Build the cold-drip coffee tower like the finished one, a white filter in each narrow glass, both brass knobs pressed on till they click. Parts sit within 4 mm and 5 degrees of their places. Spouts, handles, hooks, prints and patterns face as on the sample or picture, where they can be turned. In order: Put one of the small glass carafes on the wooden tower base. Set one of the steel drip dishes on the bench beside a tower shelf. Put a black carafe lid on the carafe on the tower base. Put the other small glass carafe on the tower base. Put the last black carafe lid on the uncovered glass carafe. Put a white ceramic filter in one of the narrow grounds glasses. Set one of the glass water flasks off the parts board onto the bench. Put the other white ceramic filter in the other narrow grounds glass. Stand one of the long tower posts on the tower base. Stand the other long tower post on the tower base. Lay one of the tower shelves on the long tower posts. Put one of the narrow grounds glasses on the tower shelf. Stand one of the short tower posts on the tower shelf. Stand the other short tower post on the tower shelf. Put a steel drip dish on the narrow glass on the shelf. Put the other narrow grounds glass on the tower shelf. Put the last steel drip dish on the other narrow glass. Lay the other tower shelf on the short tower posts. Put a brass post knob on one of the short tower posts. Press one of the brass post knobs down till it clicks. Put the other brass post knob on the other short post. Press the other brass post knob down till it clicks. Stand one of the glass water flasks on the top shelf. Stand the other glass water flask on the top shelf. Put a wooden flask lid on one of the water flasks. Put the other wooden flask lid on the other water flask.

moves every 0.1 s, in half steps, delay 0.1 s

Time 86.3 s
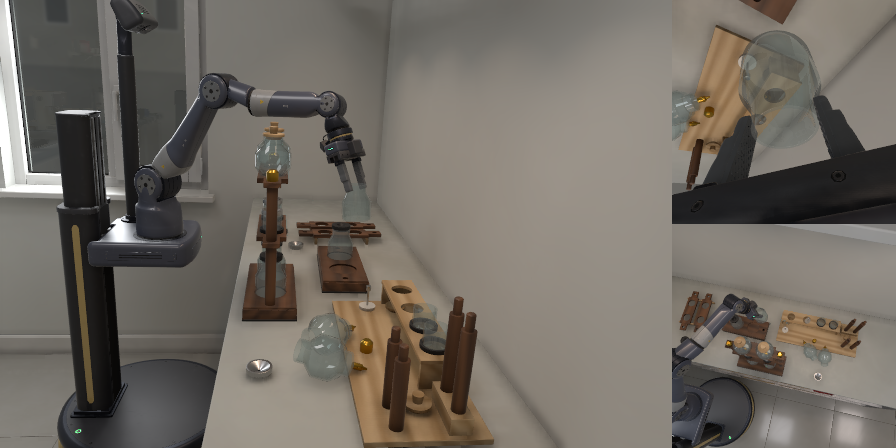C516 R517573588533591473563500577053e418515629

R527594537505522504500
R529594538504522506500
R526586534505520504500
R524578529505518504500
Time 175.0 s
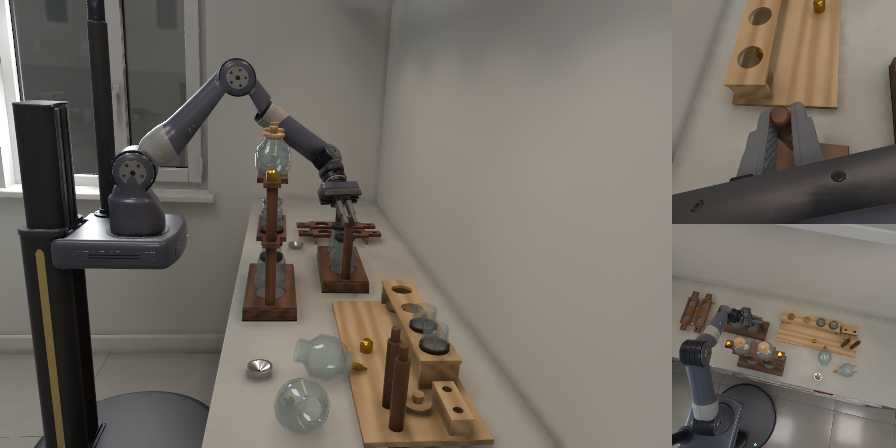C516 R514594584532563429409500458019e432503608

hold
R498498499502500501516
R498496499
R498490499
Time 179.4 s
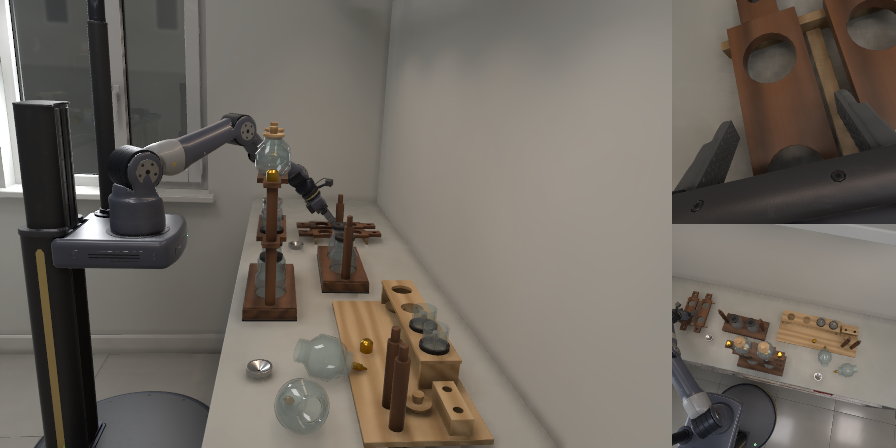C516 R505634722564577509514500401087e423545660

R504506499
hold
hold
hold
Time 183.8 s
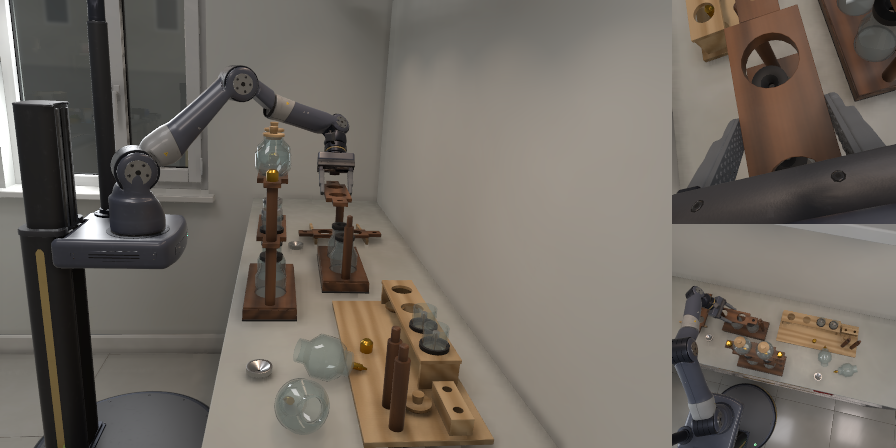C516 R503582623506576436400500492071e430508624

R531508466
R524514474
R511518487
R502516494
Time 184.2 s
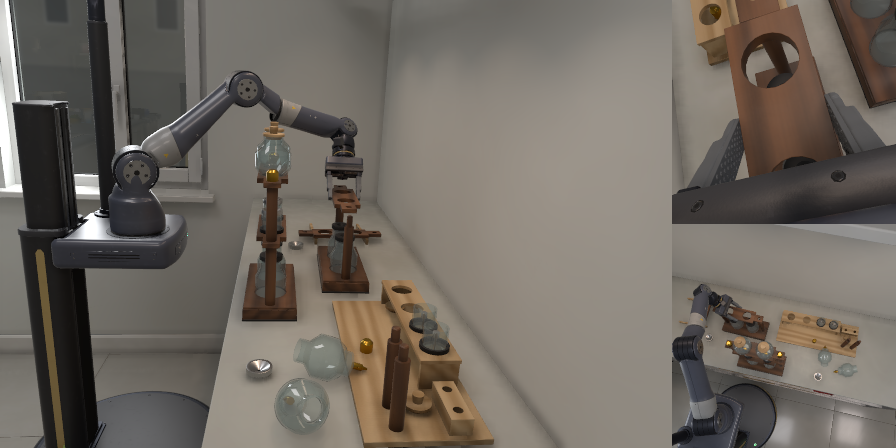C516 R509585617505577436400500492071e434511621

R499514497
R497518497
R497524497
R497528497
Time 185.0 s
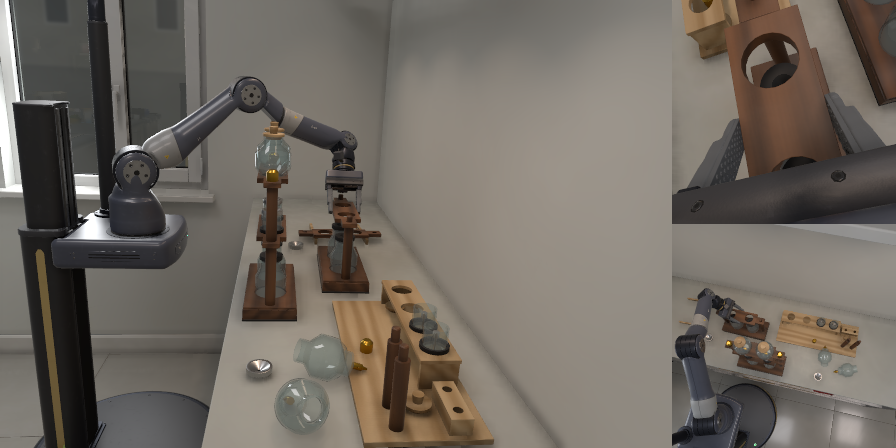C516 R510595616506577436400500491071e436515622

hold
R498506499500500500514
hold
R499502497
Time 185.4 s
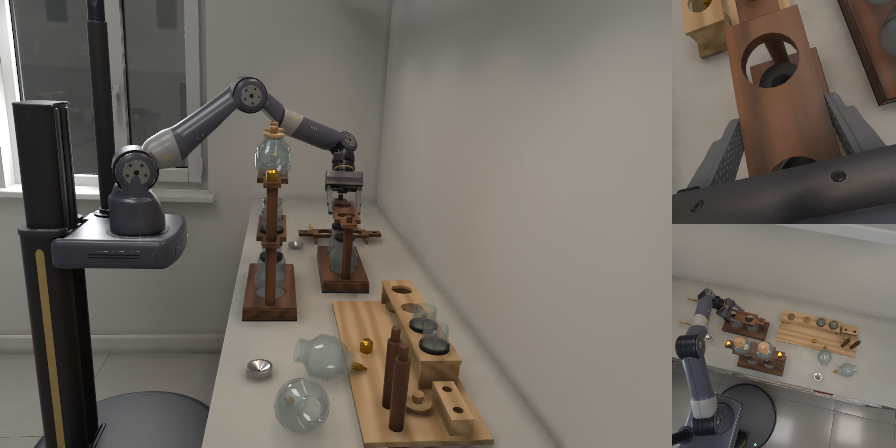C516 R510595616505577436400500491075e437515622

hold
R498494499
R497484508
R496472518
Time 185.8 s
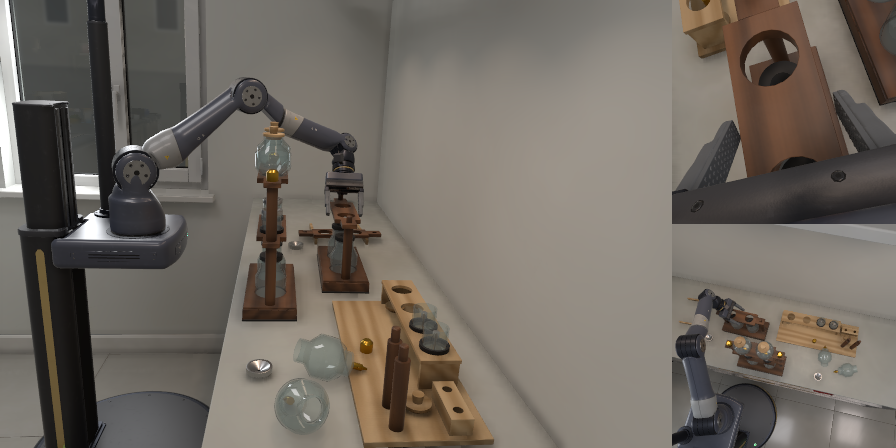C516 R510596616505577436400500492085e437515622

R496460524500498500500
R500452519500496500500
R506452496500488500500
R511452468500478500489
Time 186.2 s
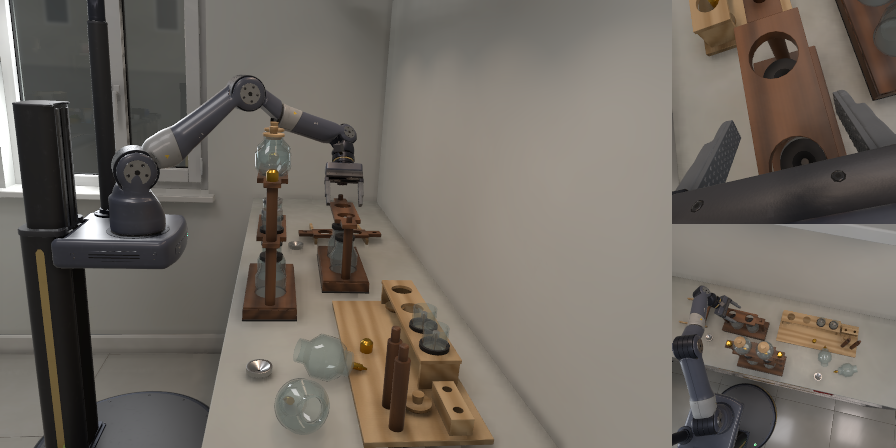C516 R509588621506577436401500490085e435513624

R517448445500472500500
R520442431500466500500
R522438425500462500500
R521438427500462500500
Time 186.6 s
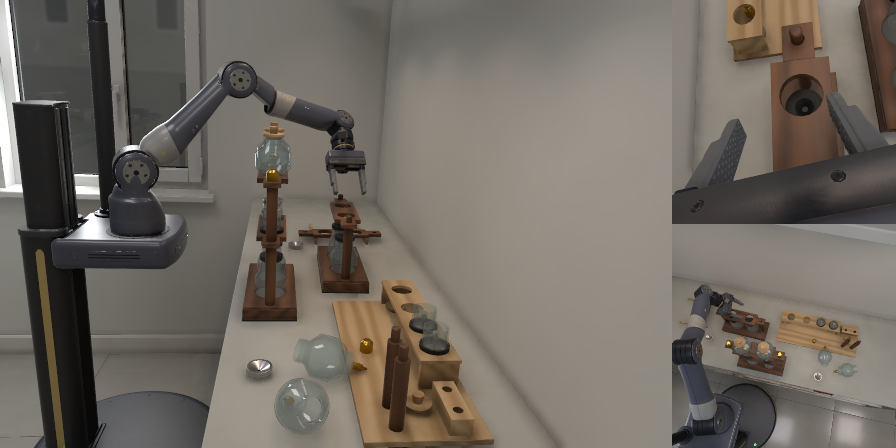C516 R513577611519577439405500470074e429503616

R524438426500462500500
R521440427501462498500
R519444433501466498500
R517448440500470500500
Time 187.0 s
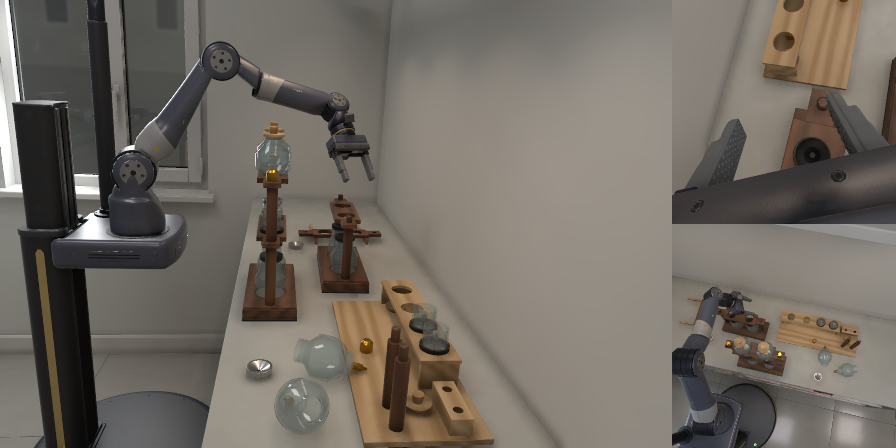C516 R519564595536577447417500444074e420493605

R511460455500476500500
R506474470500484500500
R503488486
hold
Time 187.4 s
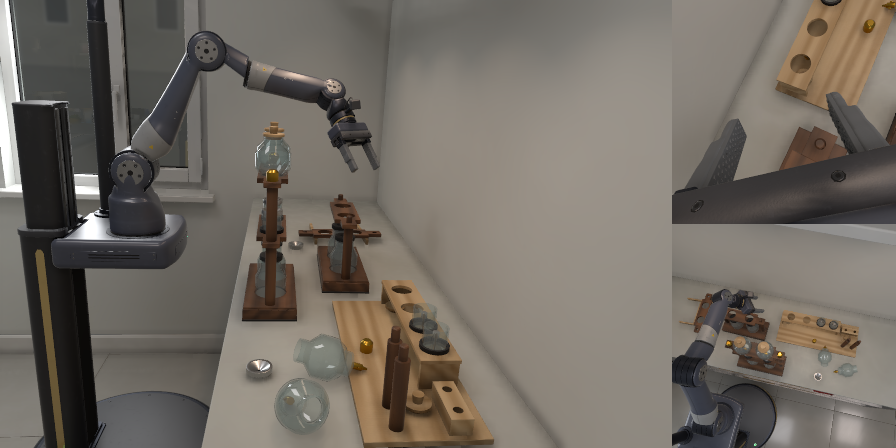C516 R521556585545577454429500430074e415488599

hold
hold
B500497500
B500488500
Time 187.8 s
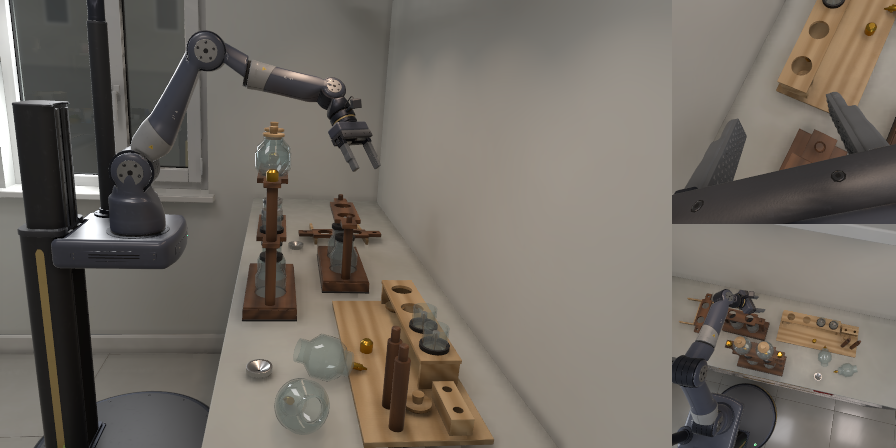C516 R522555584545577454429500429074e415488598

B501475500
B501462499
B501452499
B501444499
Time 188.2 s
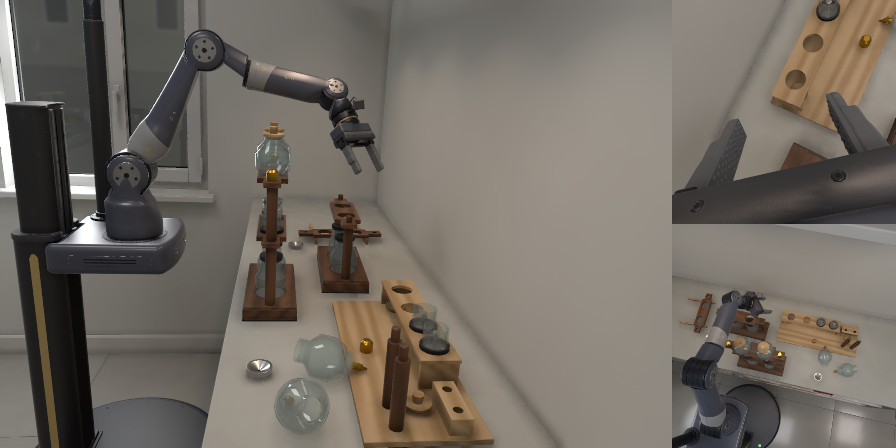C516 R524555572545577454429500430074e417488589

B501439499
R498498499 B501437499
B501439499
B501442499
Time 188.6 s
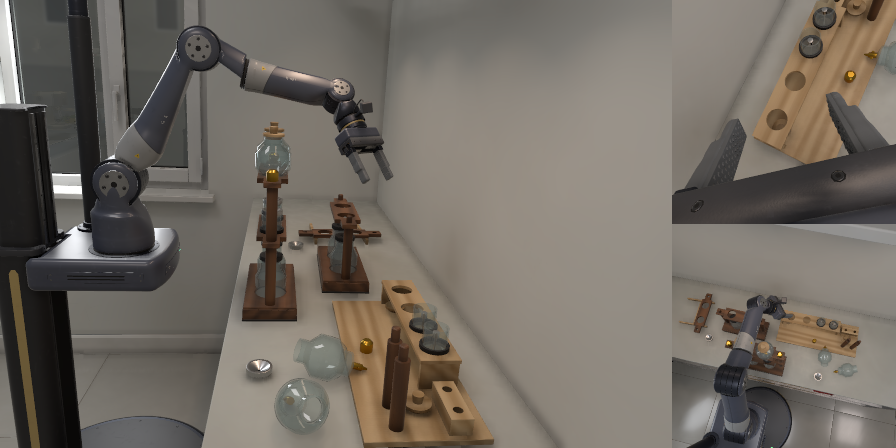C516 R527555548545577454429500430074e420488563

B501446500
B501457500
B501467499
B501480499
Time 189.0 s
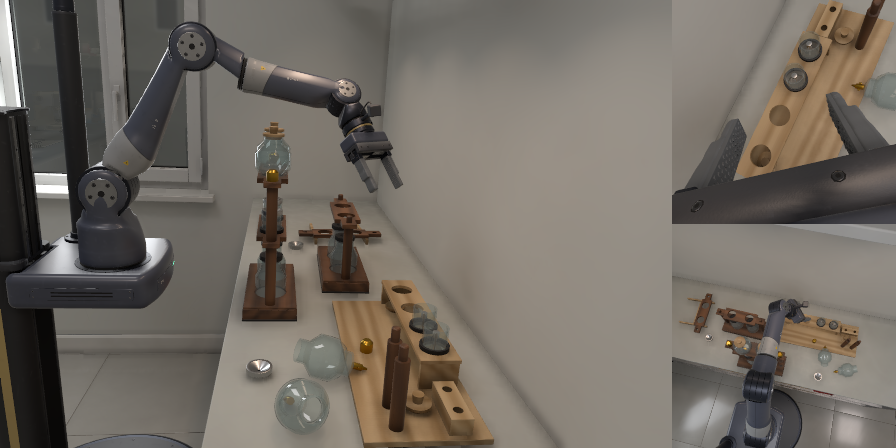C516 R530555523545577454429500430074e423488540

hold
hold
hold
hold
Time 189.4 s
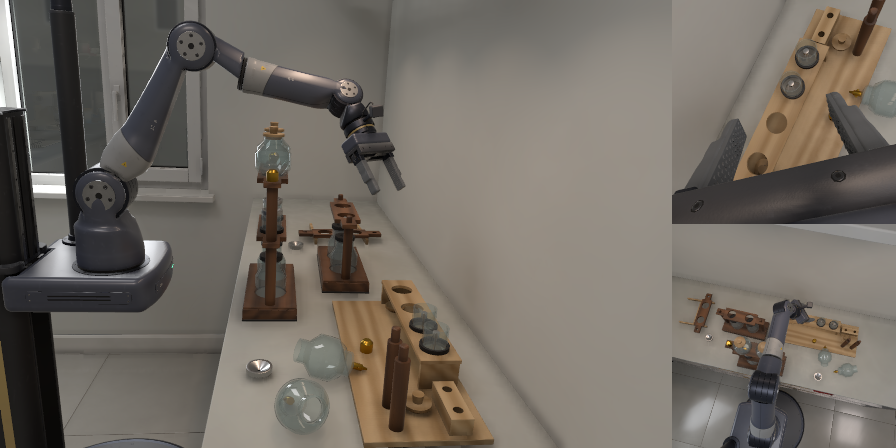C516 R530555520545577454429500430074e424488535

hold
hold
hold
R501510490
R507524481
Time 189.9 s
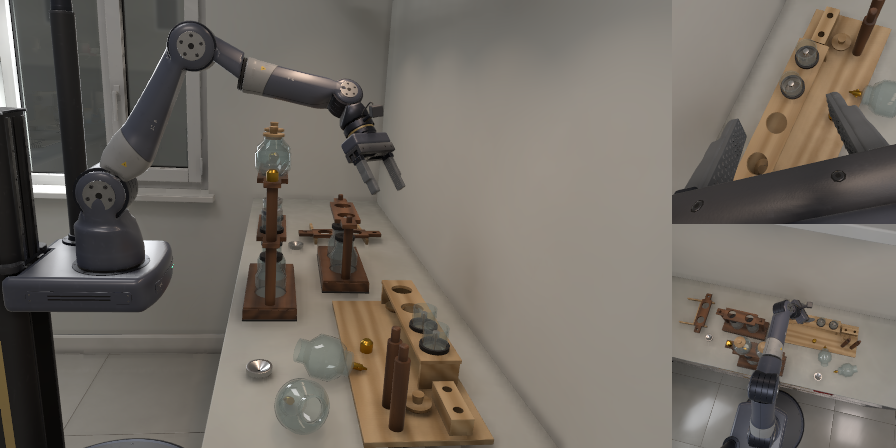C516 R530555520545577454429500430074e424488535

R514544467
R520560456
R525574447
R526578443
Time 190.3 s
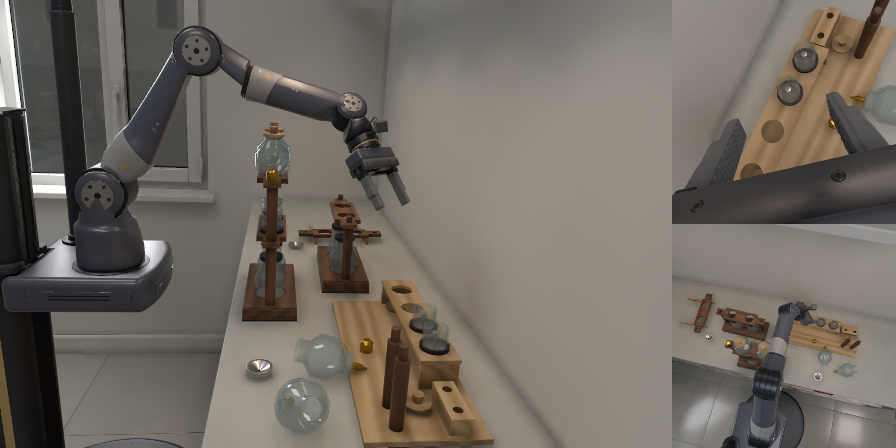C516 R534564514545577454429500430074e428491533

R527580441
R527582440
R527582441
R526580443
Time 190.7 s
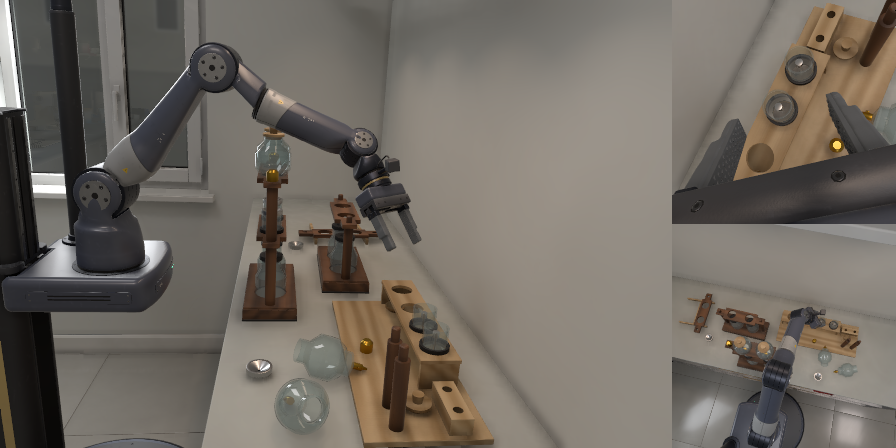C516 R540582501544577454428500430074e439499528

R522572448
R521566452
R514546467
R508530477
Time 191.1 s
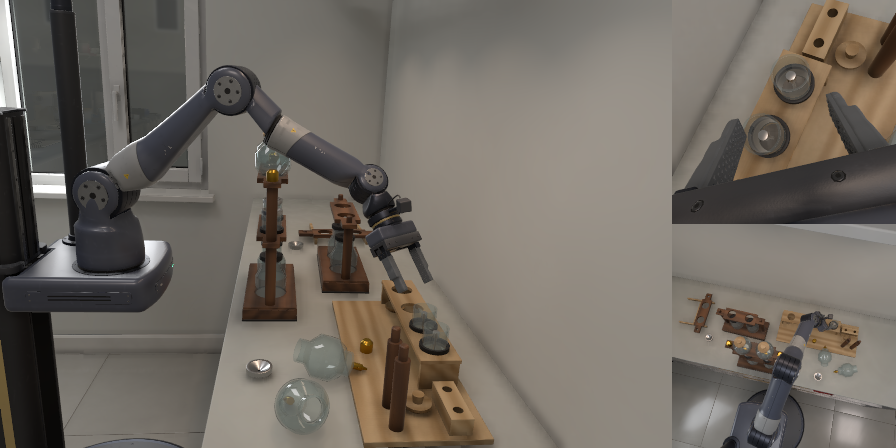C516 R546599490545577454429500430074e448510522

R503510491
R499502496
hold
hold
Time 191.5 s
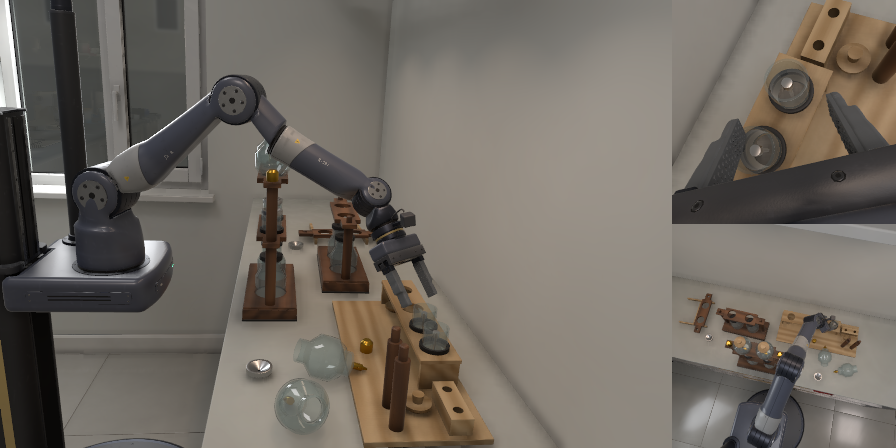C516 R547603487545577454429500430074e450513521

R503508491
R509520480
R517534470
R525542464501500498500
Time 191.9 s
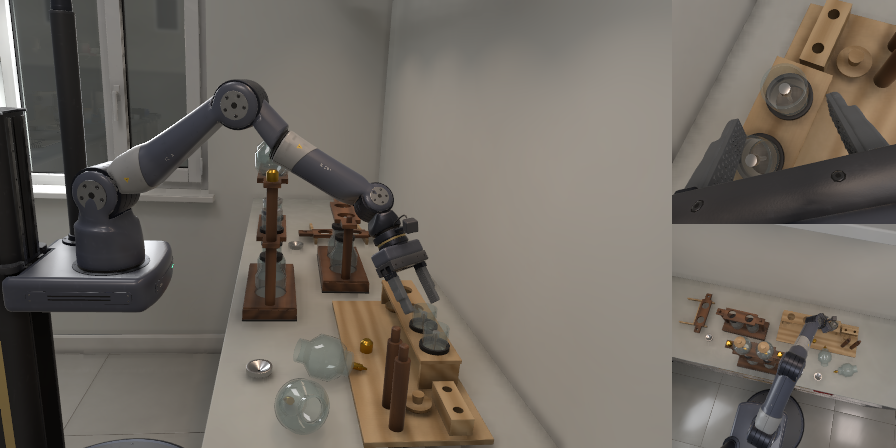C516 R549606484545577454428500430074e451515519

R527548465
R525544471
R517532481
R511520487500500500469
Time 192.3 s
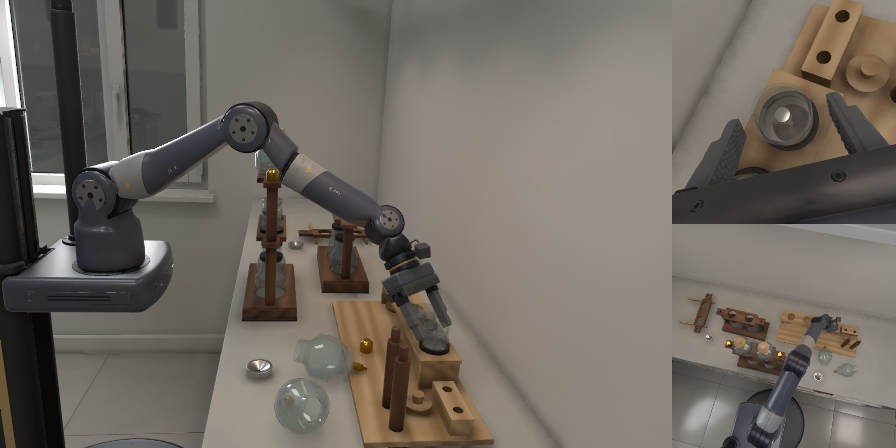C516 R554615478545577454428500430074e457526515

R505508493
R501504496
hold
hold
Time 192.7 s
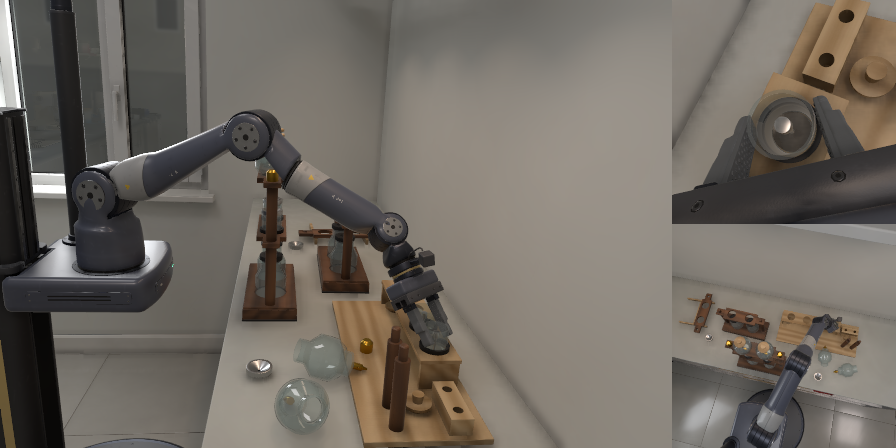C516 R556618476545577454428500430052e459530514

hold
hold
R498498499500500500492
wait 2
R498484499
R498470499
R497456501
R497454501
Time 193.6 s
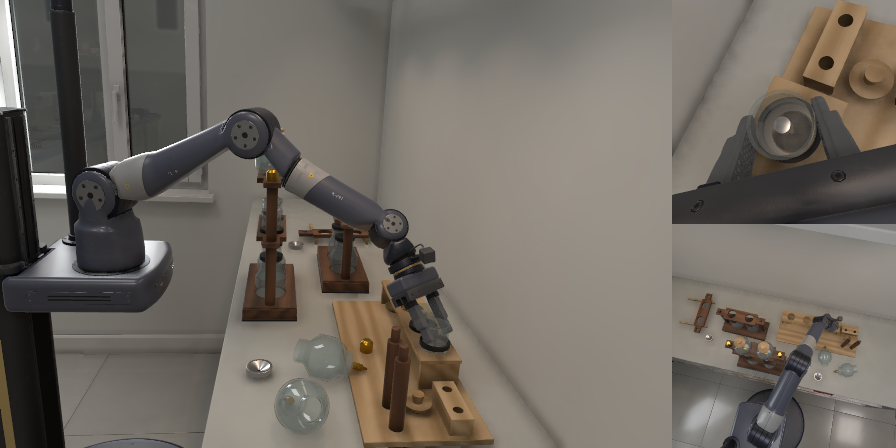C516 R556616476545577454428500430049e458528514

R498450499
R497448501
R497436509
R494428523500498500500
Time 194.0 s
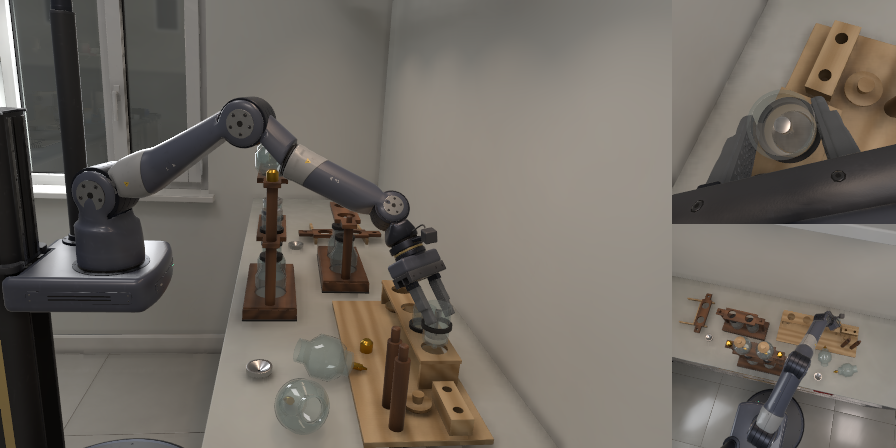C516 R556606476545577454428500430049e455523515

R487430549502496501500
R481438572501496503500
R476444587501496503500
R476446593503496503500
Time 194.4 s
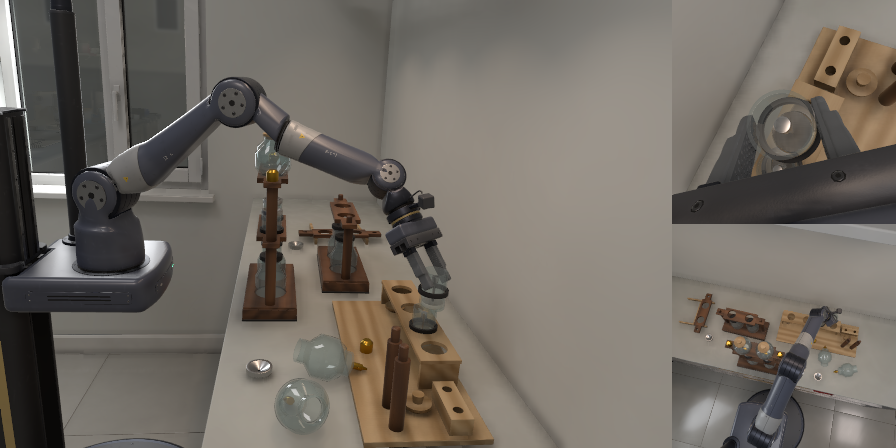C516 R554591486545577456430500428049e450513520

R475444595505496504500
R476444593503494503500
R475444595503494503500
R475444595503496503500
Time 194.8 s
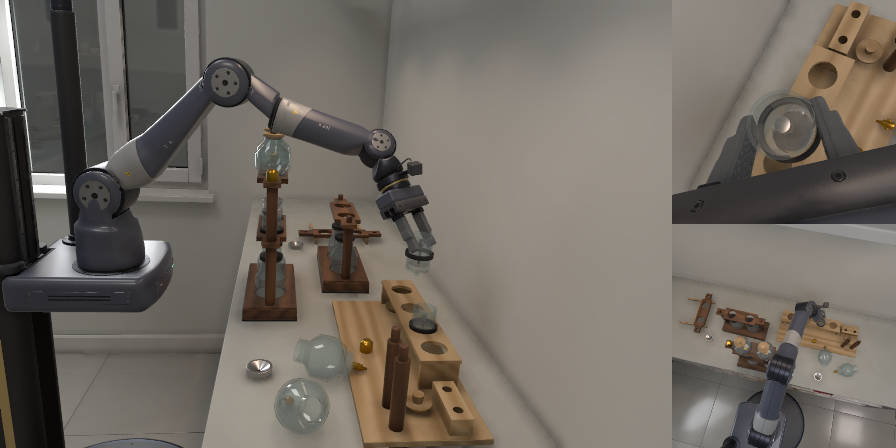C516 R549581504545579459432500427049e443504529

R475444595503496503500
R475446591503494503500
R474446595503494503500
R470452598503494503500
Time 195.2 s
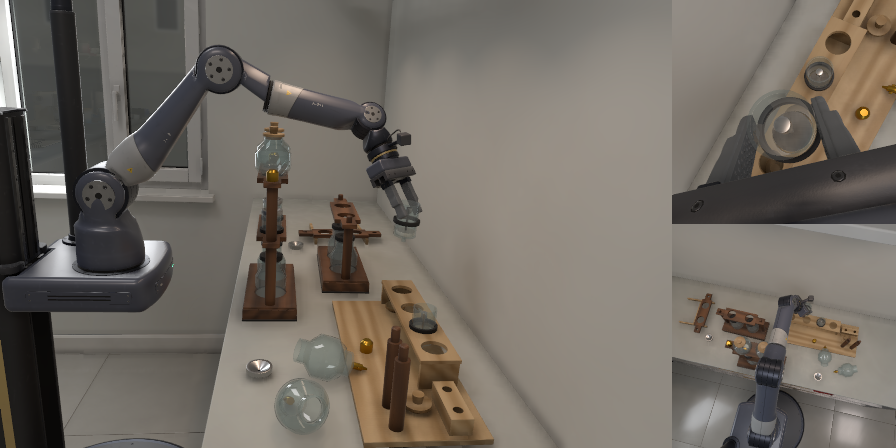C516 R543568527545581463436500424049e437498537

R468460597501494503500
R463468599502494501500
R459476600502494501500
R453486598500494500500
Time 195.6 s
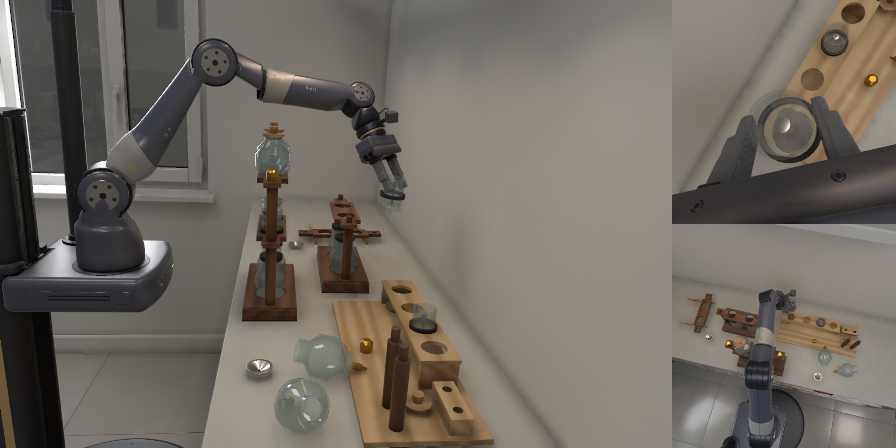C516 R537559549545583466439500421049e431495545

R450496595498492499500
R448504594499492497500
R446512594499492497500
R445518591499492497500
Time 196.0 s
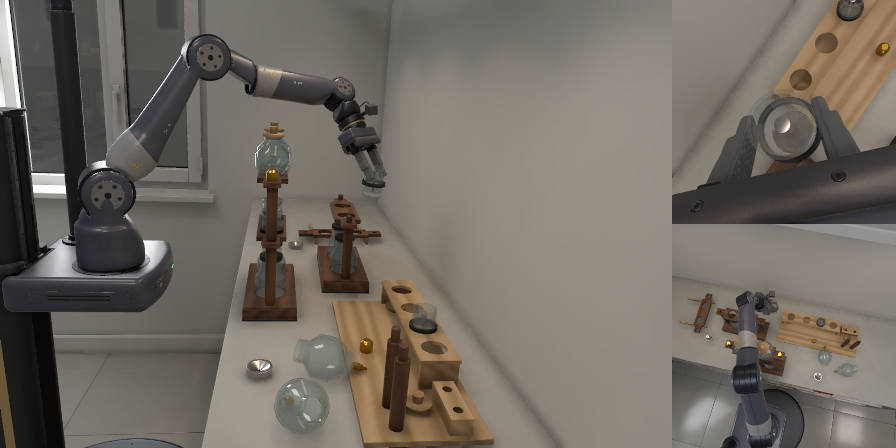C516 R526558570547582467443500418049e425493552

R443520590499492497500
R444520589499492496500
R443522590498492495500
R443522590497492497500
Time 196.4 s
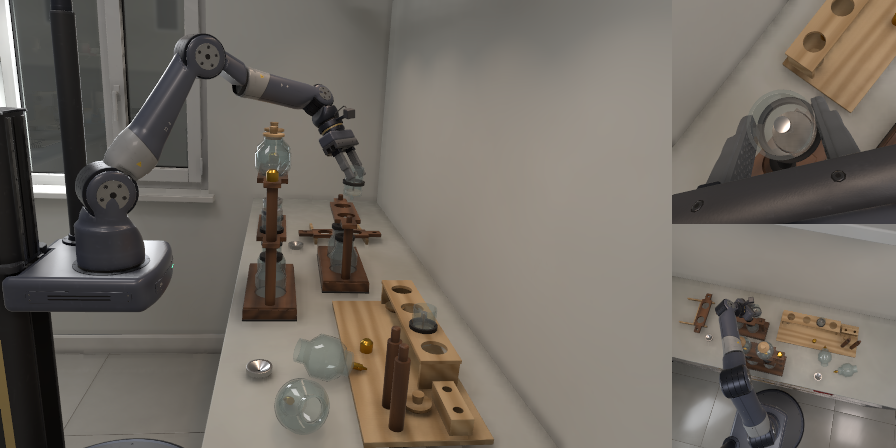C516 R515563591551580469448500414049e420492560

R445522591499492497500
R445522591499492496500
R448518583499494496500
R454516573499494497500
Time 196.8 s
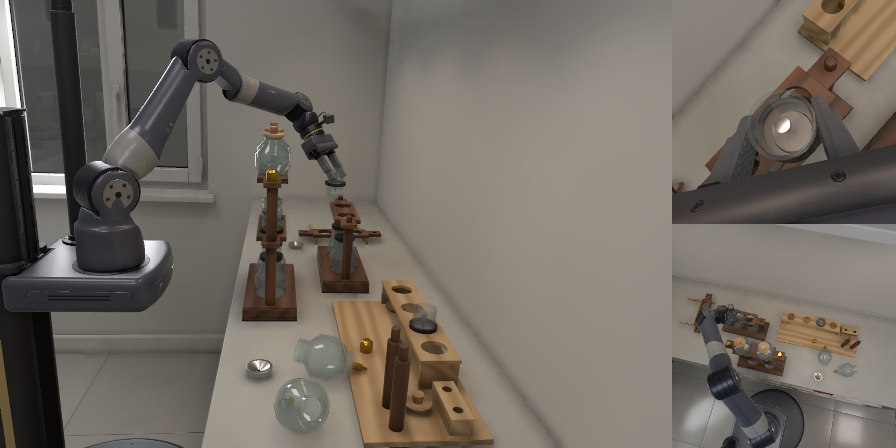C516 R503568611556578471454500411049e416495570

R465512553499494497500
R478508533
R488502515
hold
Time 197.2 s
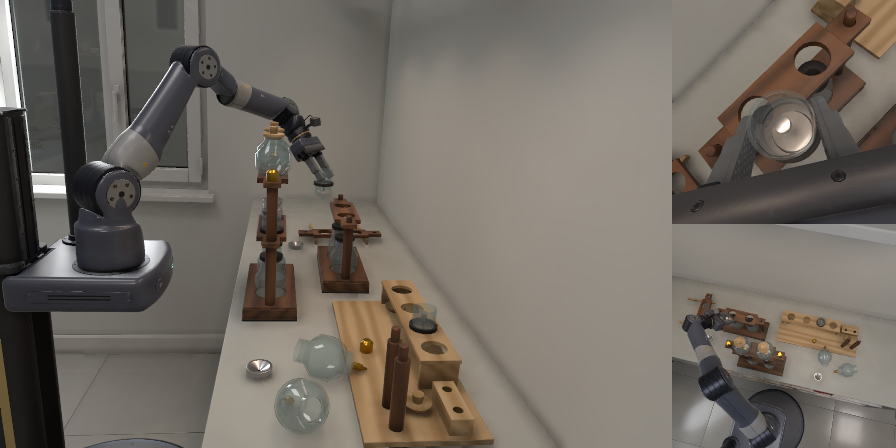C516 R495571624558577472457500410049e413498577

hold
hold
R499498497
hold
hold
R499498496
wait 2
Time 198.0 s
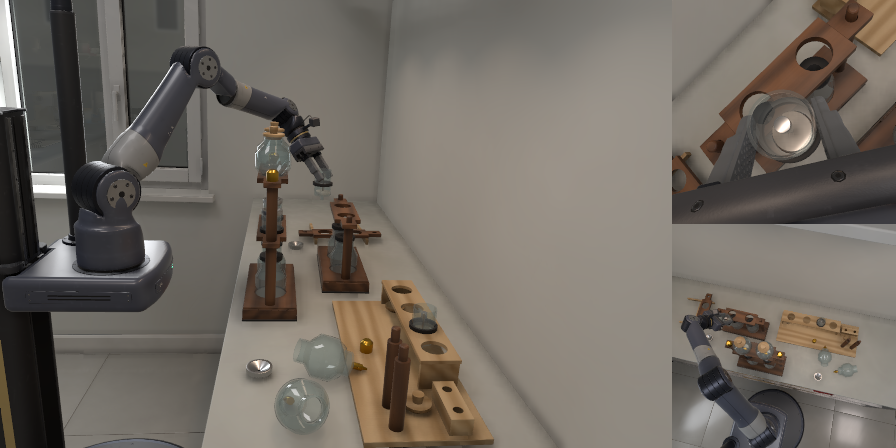C516 R495572624558577472457500410049e413498577

hold
R511498504
R527500507
R544504513
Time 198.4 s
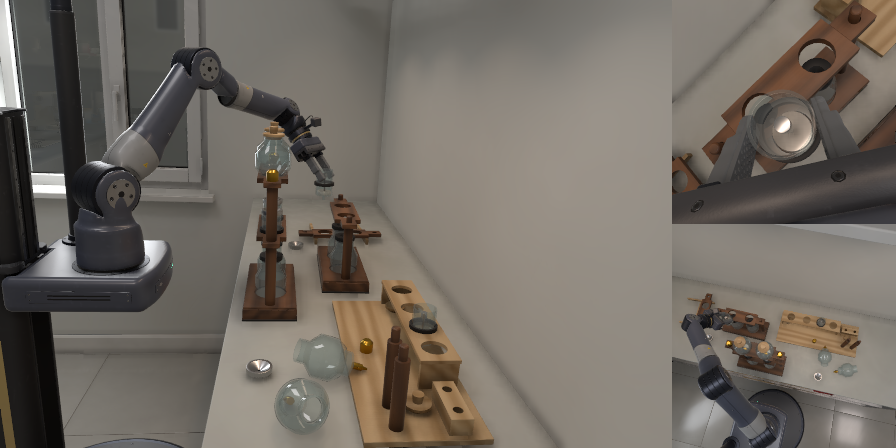C516 R497572625558577472457500410049e414499577

R555504517
R554506515
R547508512
R527516507
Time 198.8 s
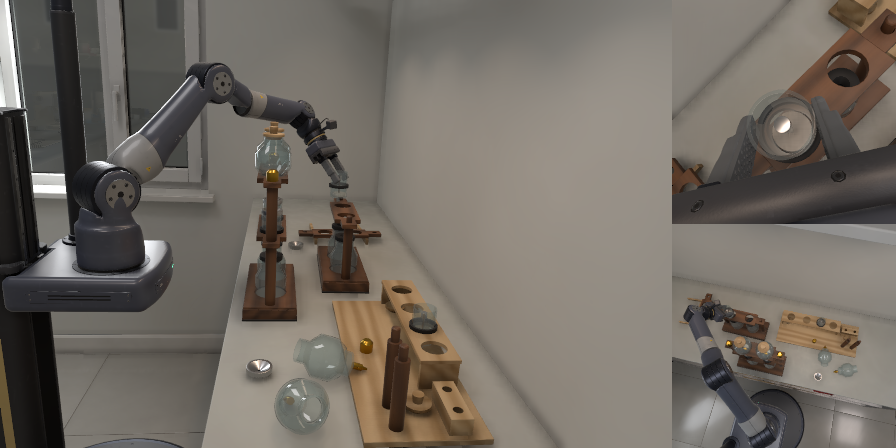C516 R508573629558577472457500410049e421507582

R511524504
R502524501
R499520497
R497516497500498500500
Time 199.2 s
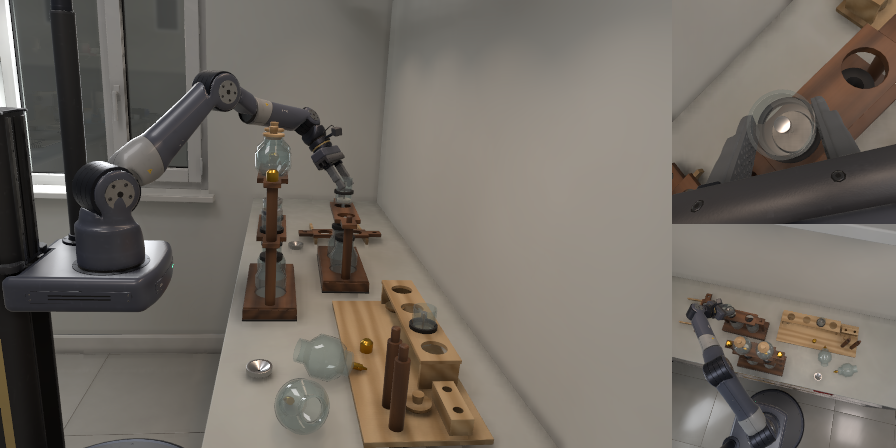C516 R511578630558577472457500410049e424512584

R497512497499494502500
R496508499499488502500
R498508499500482500500
R498508499500480500500
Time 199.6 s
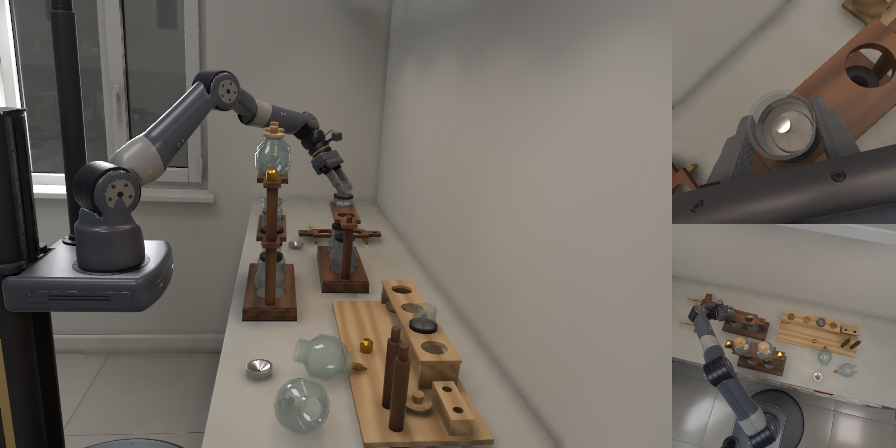C516 R511582630559577476463499407049e424511583

R498510499502482501500
R498518499502488501500
R499526497
R499522497
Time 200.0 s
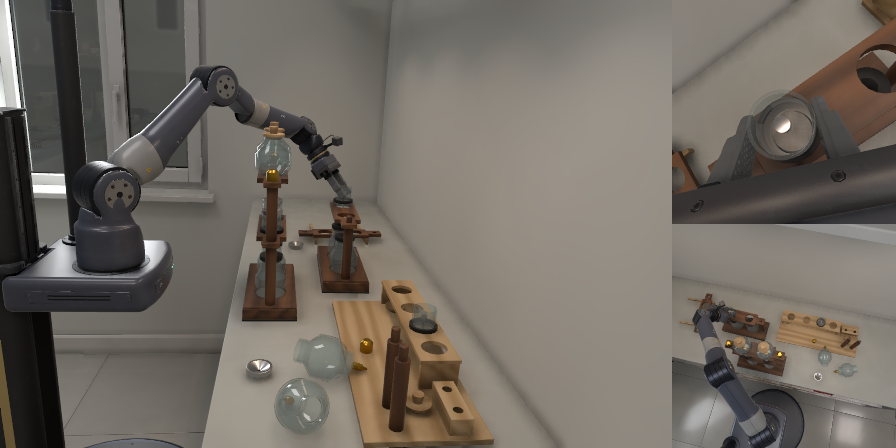C516 R511585630561577483473500404049e423509581

R499514497
hold
R497504497
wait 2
R497504497498500499516
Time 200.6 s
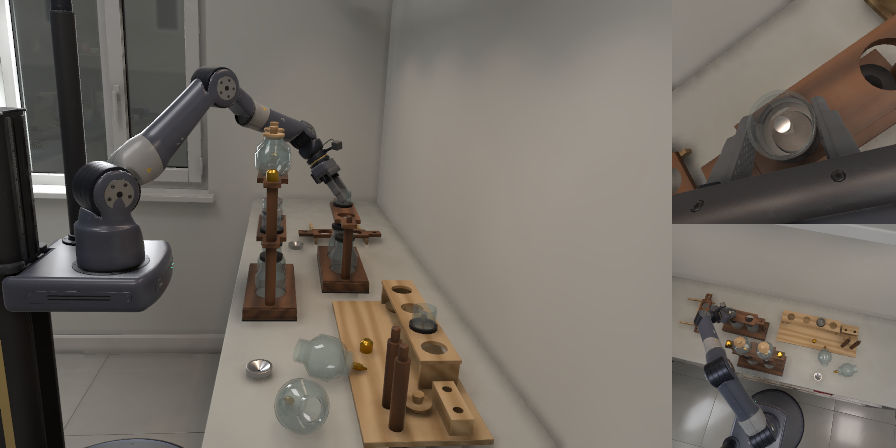C516 R511588630562577483473500404049e424510582

hold
hold
hold
R494492498
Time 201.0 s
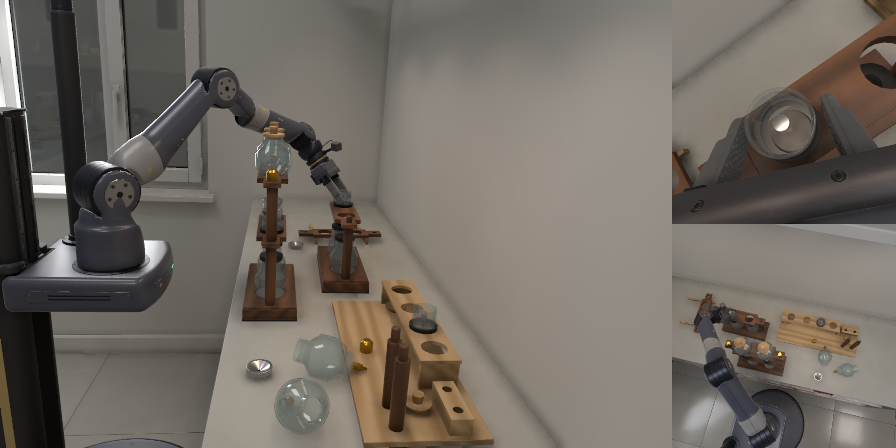C516 R511589630562577483473500404065e424510582

R485480501
R476468502
R468458500501502503500
R472456484502504505500
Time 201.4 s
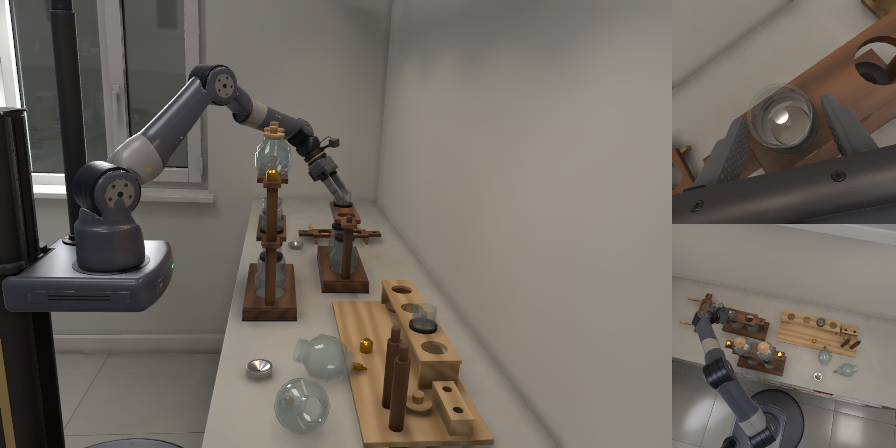C516 R509586631562577483473499404065e422508581

R486464461504508508500
R500470434504514512479
R505470413505518517500
R508466399506520519500
